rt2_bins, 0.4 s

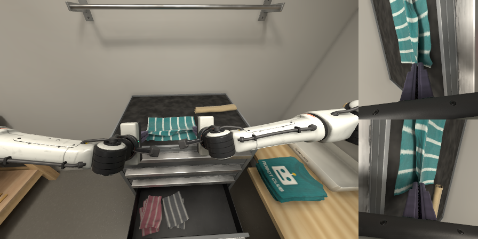R 543 -100 993, 80 6 -60, 60 0 80, 3. L 522 125 997, 81 -5 -58, -58 0 -81, 2. Base. Head -3 40. Camera 155 -5 1381, 77 -4 -64, -5 -100 0

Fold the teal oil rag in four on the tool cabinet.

0 124 128 120 128 125 128 249 124 128 118 129 126 128 249 128 128 128 128 128
